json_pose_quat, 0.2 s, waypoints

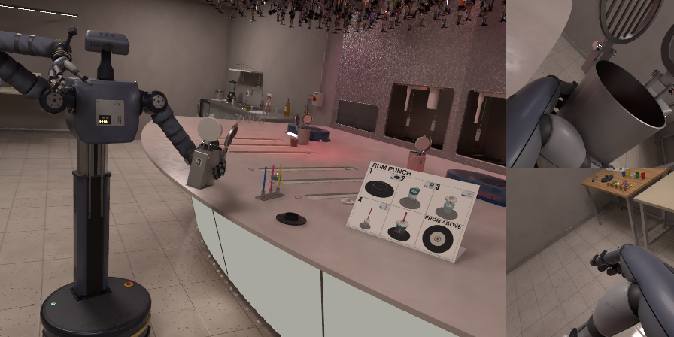R 449 -236 487, 70 43 -56, 48 -87 -7, 96, tips 15 -12 123, 21 106 124, 4 106 125, -13 107 122, -28 104 102. L 599 203 209, 39 -88 -25, -89 -43 13, 79, tips 15 6 123, 21 -86 125, 4 -88 126, -12 -89 122, -28 -87 109. Base. Camera 1885 -647 584, -74 63 -23, 62 78 10
{"right": {"position": [0.449, -0.236, 0.487], "rotation": [0.145, -0.860, -0.206, -0.445], "gripper": 0.096, "thumb": [0.015, -0.012, 0.123], "index": [0.021, 0.106, 0.124], "middle": [0.004, 0.106, 0.125], "ring": [-0.013, 0.107, 0.122], "little": [-0.028, 0.104, 0.102]}, "left": {"position": [0.599, 0.203, 0.209], "rotation": [0.366, 0.691, -0.386, 0.489], "gripper": 0.079, "thumb": [0.015, 0.006, 0.123], "index": [0.021, -0.086, 0.125], "middle": [0.004, -0.088, 0.126], "ring": [-0.012, -0.089, 0.122], "little": [-0.028, -0.087, 0.109]}, "base": [0.000, 0.000, 0.000]}

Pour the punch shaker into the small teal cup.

{"right": {"position": [0.447, -0.237, 0.488], "rotation": [0.145, -0.859, -0.206, -0.445]}, "left": {"position": [0.575, 0.297, 0.228], "rotation": [0.349, 0.728, -0.299, 0.509], "gripper": 0.064, "thumb": [0.013, -0.020, 0.124], "index": [0.020, -0.059, 0.121], "middle": [0.004, -0.074, 0.125], "ring": [-0.011, -0.082, 0.122], "little": [-0.026, -0.082, 0.110]}, "base": [0.000, 0.000, 0.001]}
